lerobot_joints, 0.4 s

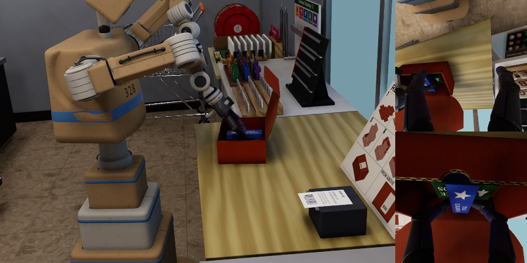R joints 106 -16 -111 85 -76 -21 104, 469 6 64, 60 -2 -80, 3 100 0, 35, tips 0 -26 146, 0 26 146. L joints 137 36 -112 138 -64 14 95, 327 204 156, 21 -11 -97, 13 99 -8, 126, tips 0 78 144, 0 -77 145. Torso joints 424. Base. Camera 510 -1633 669, -11 93 -34, 99 10 -7
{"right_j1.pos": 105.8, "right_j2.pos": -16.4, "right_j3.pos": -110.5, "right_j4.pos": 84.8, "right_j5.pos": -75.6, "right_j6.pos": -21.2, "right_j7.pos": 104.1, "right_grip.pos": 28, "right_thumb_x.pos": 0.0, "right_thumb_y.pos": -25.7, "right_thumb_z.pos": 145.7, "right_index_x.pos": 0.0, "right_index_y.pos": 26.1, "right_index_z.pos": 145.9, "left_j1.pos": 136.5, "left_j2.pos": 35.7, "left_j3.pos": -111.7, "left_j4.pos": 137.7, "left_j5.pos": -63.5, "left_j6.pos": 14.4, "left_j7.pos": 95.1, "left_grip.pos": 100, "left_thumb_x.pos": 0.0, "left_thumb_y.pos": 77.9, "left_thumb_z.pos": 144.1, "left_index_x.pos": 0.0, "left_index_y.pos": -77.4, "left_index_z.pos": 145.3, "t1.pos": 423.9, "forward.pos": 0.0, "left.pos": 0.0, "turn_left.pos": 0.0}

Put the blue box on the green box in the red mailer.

{"right_j1.pos": 103.1, "right_j2.pos": -16.3, "right_j3.pos": -110.4, "right_j4.pos": 83.8, "right_j5.pos": -75.8, "right_j6.pos": -23.7, "right_j7.pos": 103.2, "right_grip.pos": 16, "right_thumb_x.pos": 0.0, "right_thumb_y.pos": -12.5, "right_thumb_z.pos": 141.9, "right_index_x.pos": 0.0, "right_index_y.pos": 7.2, "right_index_z.pos": 140.1, "left_j1.pos": 136.5, "left_j2.pos": 35.7, "left_j3.pos": -111.7, "left_j4.pos": 137.7, "left_j5.pos": -63.5, "left_j6.pos": 14.4, "left_j7.pos": 95.1, "left_grip.pos": 100, "left_thumb_x.pos": 0.0, "left_thumb_y.pos": 78.4, "left_thumb_z.pos": 144.0, "left_index_x.pos": 0.0, "left_index_y.pos": -77.7, "left_index_z.pos": 145.1, "t1.pos": 424.3, "forward.pos": 0.0, "left.pos": 0.0, "turn_left.pos": 0.0}
